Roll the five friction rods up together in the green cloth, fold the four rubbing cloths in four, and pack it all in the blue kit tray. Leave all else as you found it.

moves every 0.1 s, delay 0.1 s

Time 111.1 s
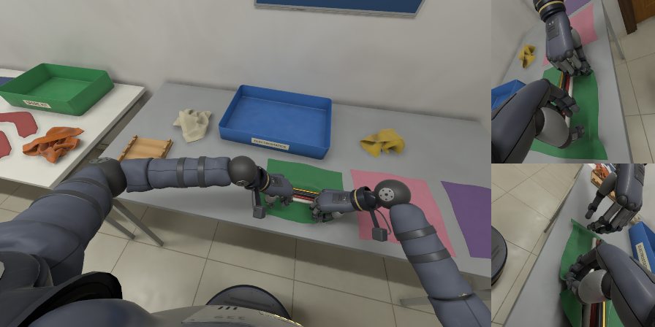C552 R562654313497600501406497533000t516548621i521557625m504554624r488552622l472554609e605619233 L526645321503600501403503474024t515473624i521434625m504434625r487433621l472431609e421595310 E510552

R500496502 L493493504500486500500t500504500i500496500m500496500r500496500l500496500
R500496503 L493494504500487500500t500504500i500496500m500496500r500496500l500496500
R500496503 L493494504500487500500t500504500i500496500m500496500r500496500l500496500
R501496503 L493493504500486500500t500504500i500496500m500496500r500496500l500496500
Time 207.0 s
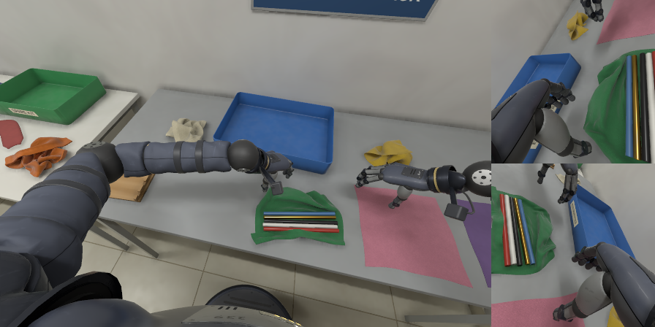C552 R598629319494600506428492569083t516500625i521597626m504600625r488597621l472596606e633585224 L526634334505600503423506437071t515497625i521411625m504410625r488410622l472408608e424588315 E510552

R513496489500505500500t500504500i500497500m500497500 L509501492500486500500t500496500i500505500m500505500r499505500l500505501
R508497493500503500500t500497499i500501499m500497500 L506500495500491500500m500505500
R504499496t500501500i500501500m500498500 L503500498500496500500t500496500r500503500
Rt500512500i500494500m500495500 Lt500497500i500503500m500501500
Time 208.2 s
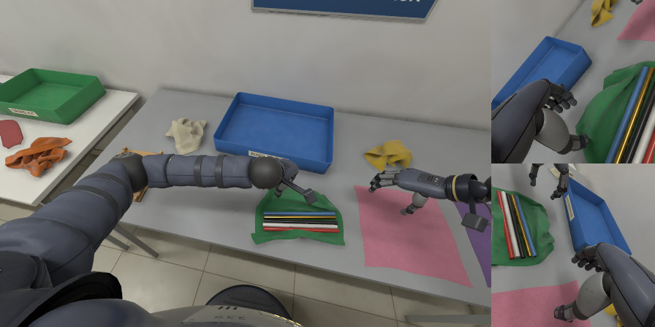C552 R603628316494600506432492573079t515500625i521594625m504594625r488595621l472595607e635579219 L532634330503600503447504416050t515484624i521421625m504419625r488420622l472419609e436595314 E510552

L512504493500484501500t500496500i500505500r500505500l500505500
L513505492500484501500t500498500i500504500m500505500r500504500l500504500e529508496
L513505492500484501500t500497500i500505500m500505500r500505500l500505500e530507495
L514506491500484501500t500496500i500505500m500505500r500505500l500504500e530508493
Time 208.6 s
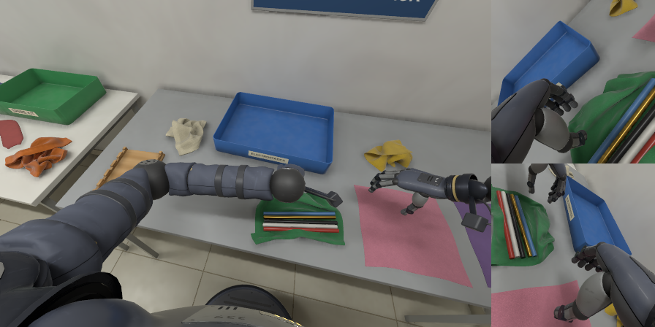C552 R603628316494600506432492573079t515500624i521594625m504594625r488595621l472595607e635579219 L537636327501600504469504405039t515480624i521427625m504425625r488426622l472425609e449599312 E510552

L515508490500484500500i500504500m500505500r500505500l500505500
L517512490500485500500t500496500i500504500m500505500r500505500l500505500
L517518490500486501500t500496500i500504500m500505500r500505500l500505500
L514526492500488501500t500496500i500504500m500505500e524503491
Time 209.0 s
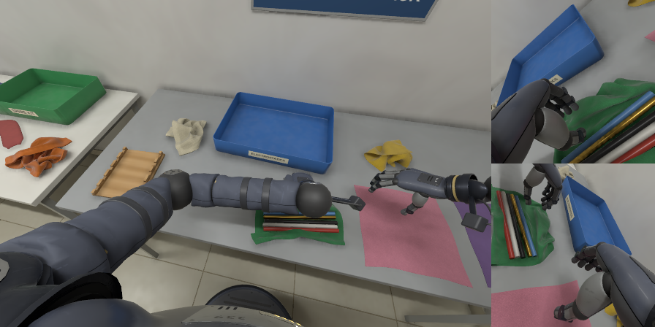C552 R603628316494600506432492573079t515500624i521594625m504594625r488595621l472595607e635579219 L544642322500600503491503400028t515475624i521432625m504432625r488433622l472431609e462604306 E510552

L509532494500491500500t500496500e515501495
L503527498t500496499i500502500m500501500
L500519499t499498500i500501500m500501500
R499499500 L499509500t500496499i500502499m500502499
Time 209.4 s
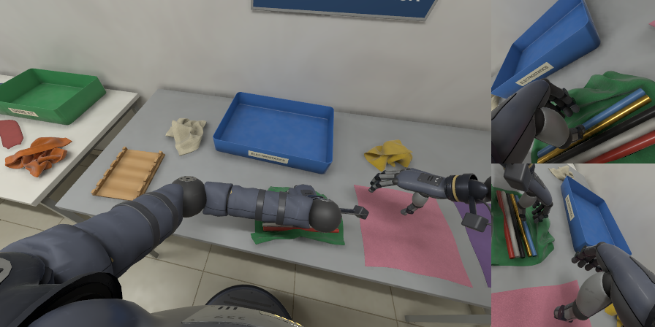C552 R603628316494600506432492573079t515500624i521594625m504594625r488595621l472595607e635579219 L547653321499600503499503400021t515471624i521435625m504435625r488435622l472433609e466605304 E510552

Lt500501500i501500500m499500500
L500500500t500501500i500499500
Lm500499501
hold
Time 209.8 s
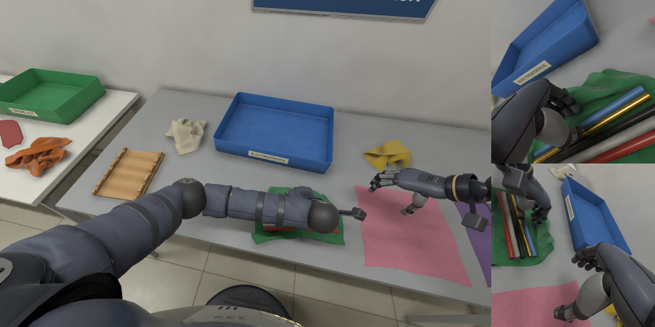C552 R603628316494600506432492573079t515500624i521594625m504594625r488595621l472595607e635579219 L547654321499600503499503400020t515471624i521435625m504435625r488435622l472433609e466605304 E510552

Lt500501501
L500501500
L501502500
L501503500
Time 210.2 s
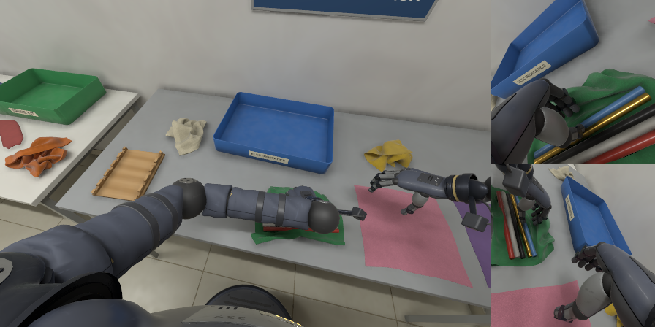C552 R603628316494600506432492573079t515500624i521594625m504594625r488595621l472595607e635579219 L547654321499600503499503400020t515470624i521435625m504435626r488435622l472433609e466605304 E510552

L500504501
L500504501
L500503502t500502500
L500503502t500502500
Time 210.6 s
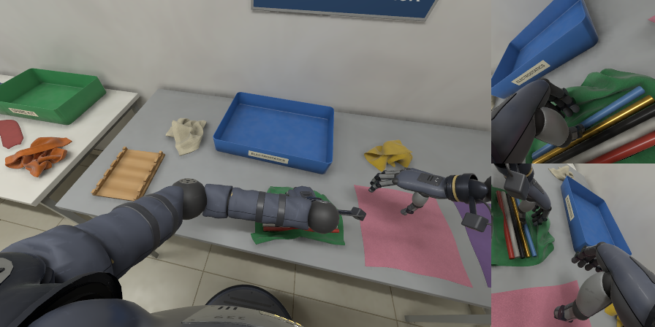C552 R603628316494600506432492573079t515500624i521594625m504594625r488595621l472595607e635579219 L547655322499600503499503400021t515471624i521435625m504435626r488435622l472433609e466606304 E510552

L500504502
L499504503
L499505503
L499506503
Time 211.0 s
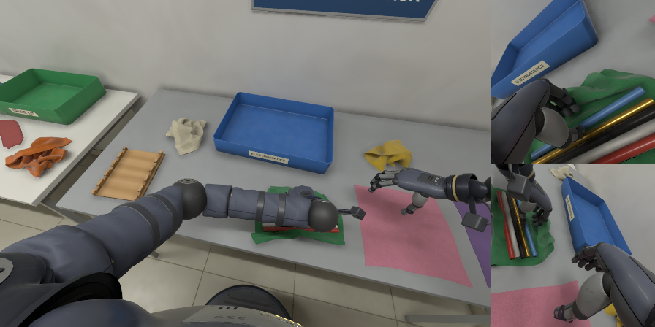C552 R603628316494600506432492573079t515500624i521594625m504594625r488595621l472595607e635579220 L547656323499600503499503400022t515472624i521435625m504435626r488435622l472433609e466606304 E510552

L500505501
hold
hold
Lt501500500
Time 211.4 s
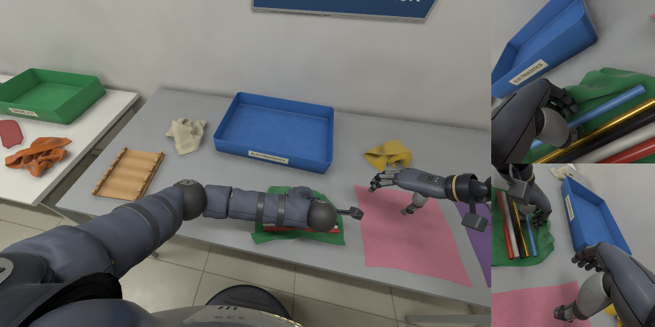C552 R603628316494600506432492573079t515500624i521594625m504594625r488595621l472595607e635579219 L547657323499600503499503400022t515472624i521435625m504435626r488435622l472433609e466606303 E510552

hold
hold
hold
Lt500495500i500504500m500506499r500505500l500505500
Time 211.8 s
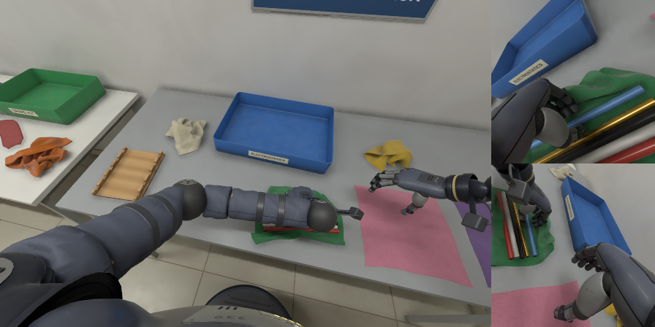C552 R603628316494600506432492573079t515500624i521594625m504594625r488595621l472595607e635579219 L547657323499600503499503400021t515472624i521435625m504435626r488435622l472433609e466606303 E510552

hold
Li500504500m500506500r500505500l500505500
Lt500495500i500504500m500505500r500505500l500505500
Lt500501500i500504500m500500501r500505500l501505500
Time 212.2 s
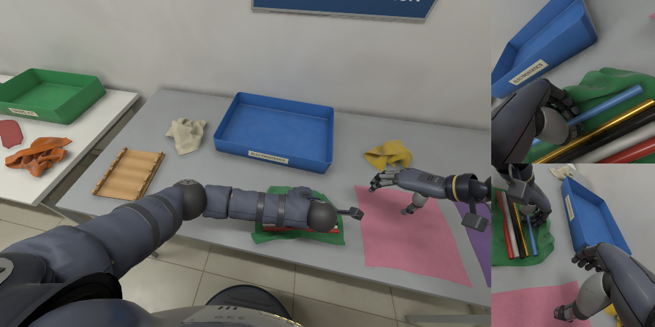C552 R603628316494600506432492573079t515500624i521594625m504594625r488595621l472595607e635579219 L547657323499600503499503400012t515468625i521440625m504441626r488441622l472439609e466606303 E510552

Li500504501m500499500r500506500l501505500
Li500504500r500500499l500505500
Lt500499500i500506500l500505500
Li500504500m500501500r500501500l500504500
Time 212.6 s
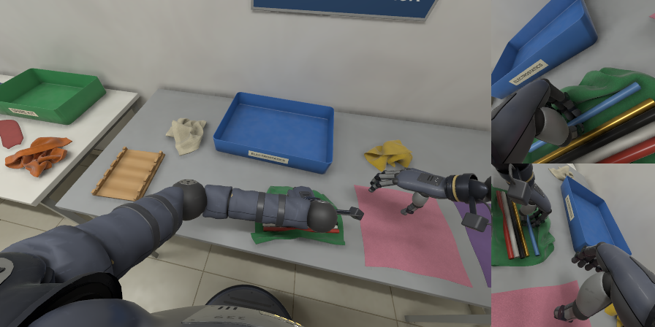C552 R603628316494600506432492573079t515500624i521594625m504594625r488595621l472595607e635579219 L547657323499600503499503400012t515469625i521444626m504441626r488443621l472446609e466606303 E510552

Lt501492498i500505498m500503499r500499500l500501500
Lt501484495i500508496m500506498r500501500l500501500
Lt502479494i499511496m500506498r500502499
Lt502481494i499511496r500502499
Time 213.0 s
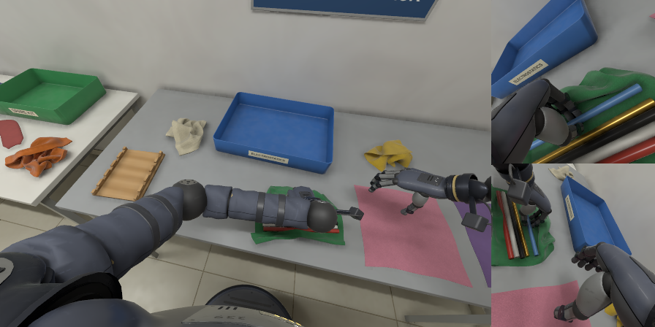C552 R603628316494600506432492573079t515500624i521594625m504594625r488595621l472595607e635579219 L547657323499600503499503400008t515467624i521445626m504443625r488443621l472448609e466606303 E510552

hold
Lt502481494m501506498l500501500
Li499512496
hold
hold
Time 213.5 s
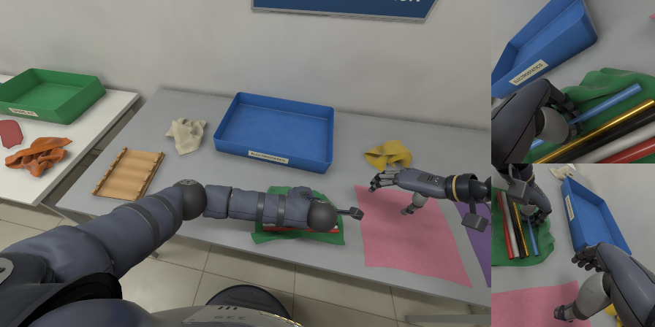C552 R603628316494600506432492573079t515500624i521594625m504594625r488595621l472595607e635579219 L547657323499600503499503400007t515466625i521445626m504443626r487444621l472449609e466606303 E510552

L499488500
L498474501e498490509
L489464505499502500500
L477462509498505500500
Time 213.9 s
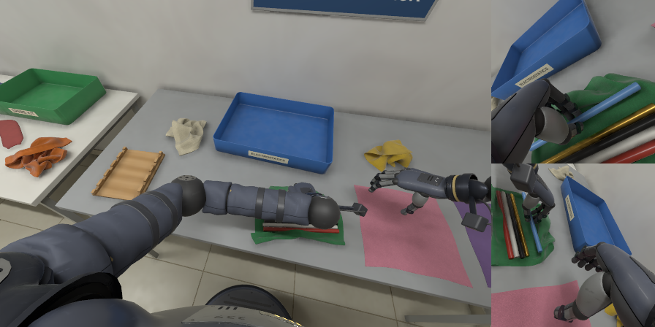C552 R602628316494600506432492573079t515500624i521594625m504594625r488595621l472595607e635579219 L545648323499600503498503400007t515466625i521444627m504443626r488444621l472449609e464603307 E510552

L466467513498507500500
L459476515498507500500e454488515
L454488517499505500500e449490510
L452496517499503500500e447492504
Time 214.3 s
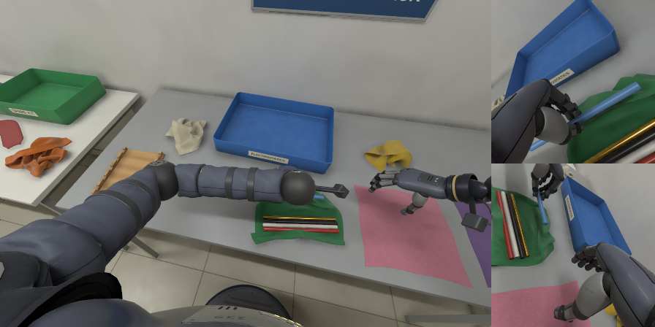C552 R603628316494600506432492573079t515500624i521594625m504594625r488595621l472595607e635579219 L528637329500600501489501401007t515466625i521444627m504443626r488444621l472449609e445598313 E510552

L452499517e447492500
L452500517500501500500e448491496
L451500517500501500500e449489493
L451500517e450487490
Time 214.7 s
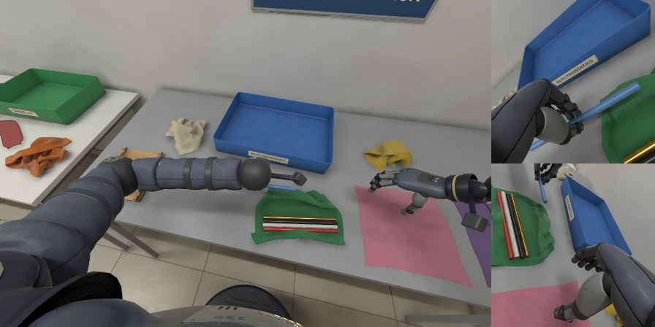C552 R603628316494600506432492573079t515500624i521594625m504594625r488595621l472595607e635579219 L507637337500600500486500401007t515466625i521444627m504443626r488444621l472449609e422594311 E510552

L452500518500501500500e452486487
L452500517e454484485
L452500517500501500500
L453500517500501500500
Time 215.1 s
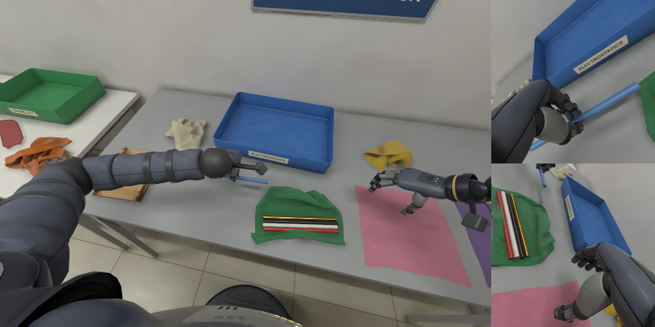C552 R603628316494600506432492573079t515500624i521594625m504594625r488595621l472595607e635579219 L486637344500600500485500401007t515466625i521444627m504443626r488444621l472449609e402587304 E510552

L452500517
L451500517500501500500
L451500517e468479477
L451500516500501500500e472477478
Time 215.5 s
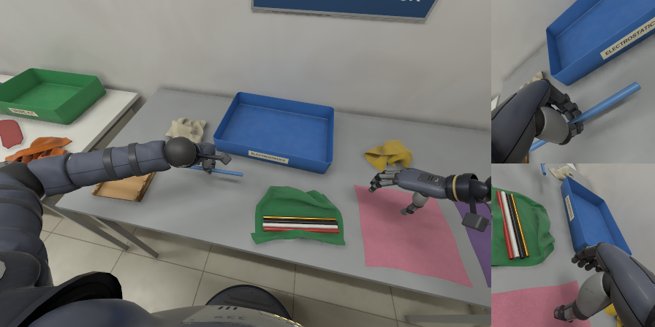C552 R603628316494600506432492573079t515500624i521594625m504594625r488595621l472595607e635579219 L465637352500600500483500401007t515466625i521444627m504443626r488444621l472449609e387579294 E510552

L451500516
L452500515500501500500
L452500515i500514495l500501500
L451499515500501500500
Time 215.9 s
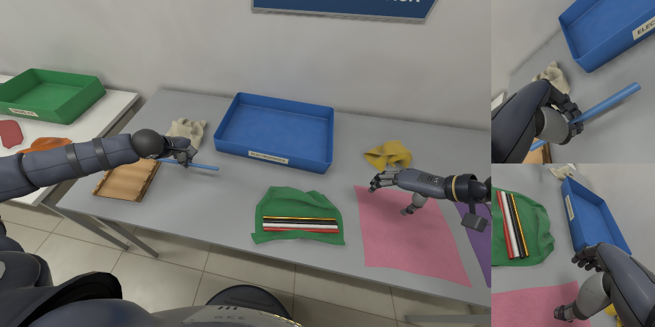C552 R603628316494600506432492573079t515500624i521594625m504594625r488595621l472595607e635579219 L444637358500600500482500402007t515466625i521444627m504443626r488444621l472449609e377571285 E510552

L451500515
L451500514
L450500513500501500500
L450500513
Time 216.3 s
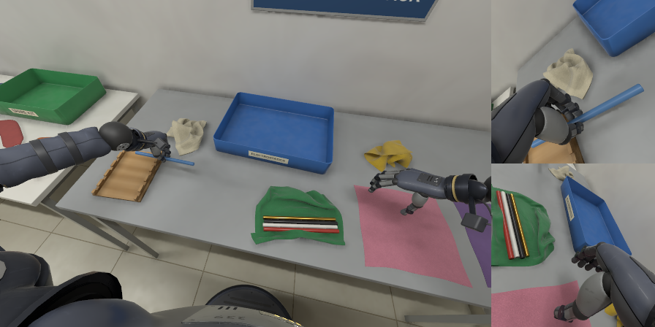C552 R603628316494600506432492573079t515500624i521594625m504594625r488595621l472595607e635579219 L422637364500600500481500402007t515466625i523445627m505443626r488444621l472450609e372565278 E510552

L450502512501501500500
L452506511
L455515510
L459523509
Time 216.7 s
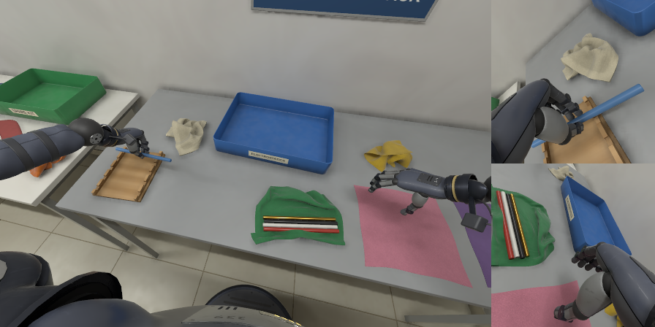C552 R603628316494600506432492573079t515500624i521594625m504594625r488595621l472595607e635579219 L401640369501600500480501402007t515466625i523445627m505443626r488444621l472450609e371564275 E510552

L469522506
L480514504
L491507502
hold
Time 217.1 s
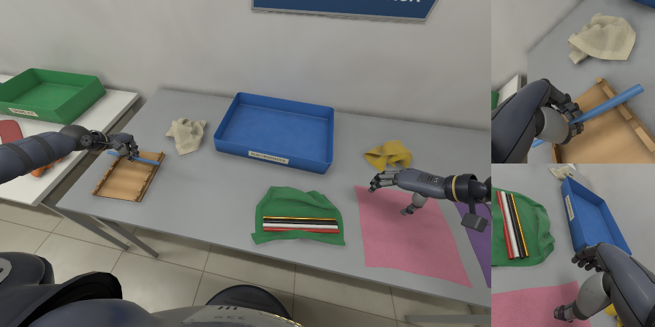C552 R603628316494600506432492573079t515500624i521594625m504594625r488595621l472595607e635579219 L391647371501600500480500402007t515466625i523445627m505443626r488444621l472450609e372566276 E510552

L501499500500500501500t503480493i497513495m500507497
hold
L500500500
hold
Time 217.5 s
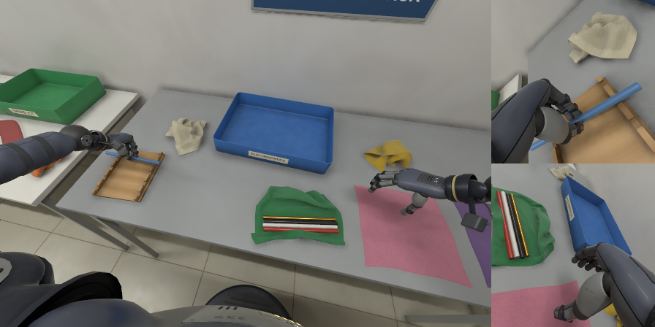C552 R603628316494600506432492573079t515500624i521594625m504594625r488595621l472595607e635579219 L391647371500600500480500402007t515466625i521445627m504444626r488445620l472450609e372566276 E510552

L500500499500498500500
L501501499500495500500
L501504499499493500500e500497501
L500506500499493500500
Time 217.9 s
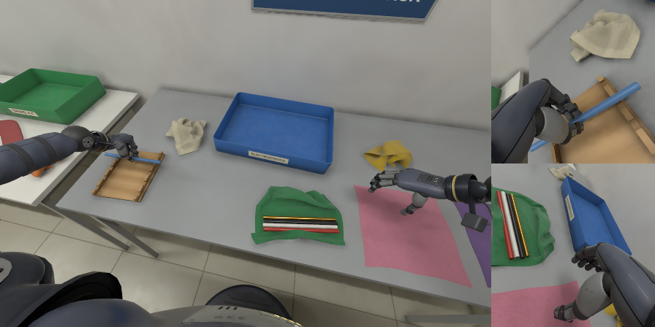C552 R603628316494600506432492573079t515500624i521594625m504594625r488595621l472595607e635579219 L392648371500600500486500401007t515466625i521445627m504444626r488445620l472450609e372566277 E510552

L500507501500495500500
L500509499
L500507499
L500504500
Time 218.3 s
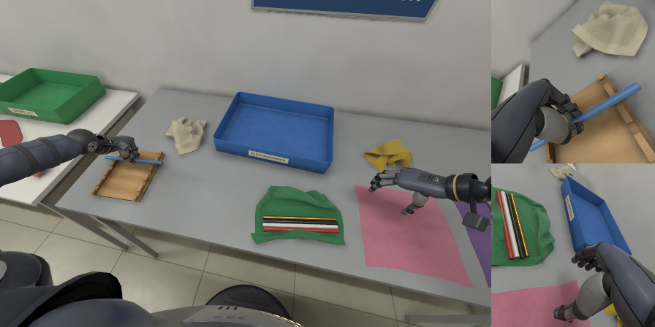C552 R603627316494600506432492573079t515500624i521594625m504594625r488595621l472595607e635579219 L392651371500600500490500400007t515466625i521445627m504444626r488445620l472450609e372566278 E510552

hold
hold
hold
Lt501490497i500507498m500503499
Lt499500500i500501500m500501500
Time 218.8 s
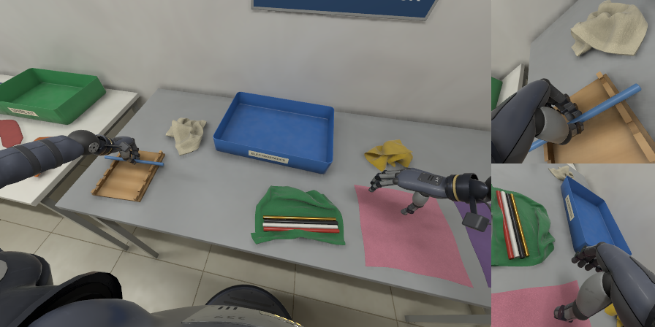C552 R603627316494600506432492573079t515500624i521594625m504594625r488595621l472595607e635579219 L392651371500600500490500400007t515466625i521444627m504444626r488445620l472450609e373567278 E510552

Lt500502500i500499500m500499500r500498500l500498500
Lt500502500i499497500m500497500r500497500l500497500
Lt500503499i500494500m500496499r500495500l500495500
Lt500506500i500490499m500493500r500492501l500491500
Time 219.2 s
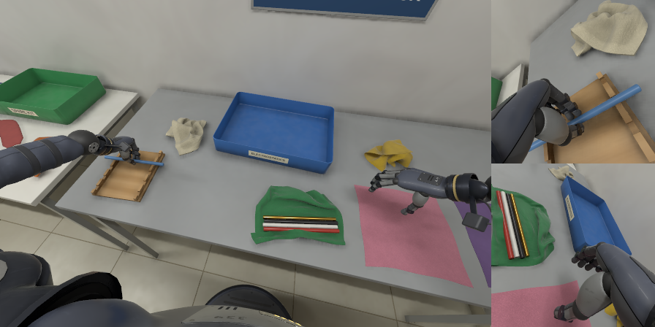C552 R603627316494600506432492573079t515500624i521594625m504594625r488595621l472595607e635579219 L392651371500600500490500400013t515469625i520441627m504441626r488442620l472447609e373567278 E510552

Lt500503500i500493499m500495500r500494501l500489500
Lt501500500i500497499m500497500
Lt500498500l500493500
Lr500499500
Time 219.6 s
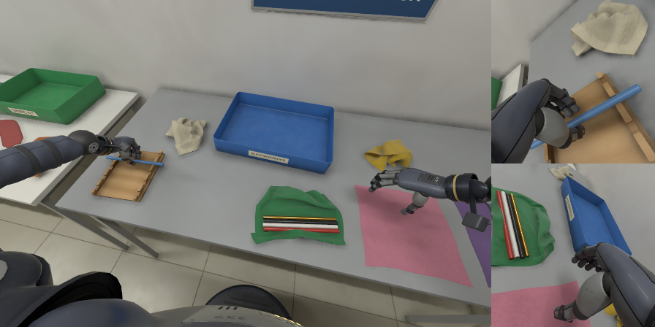C552 R603627316494600506432492573079t515500624i521594625m504594625r488595621l472595607e635579219 L392651371500600500490500400021t515472625i521435626m504436626r488436621l472435609e373567278 E510552

Li500501500
hold
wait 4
L500489500
L502477499
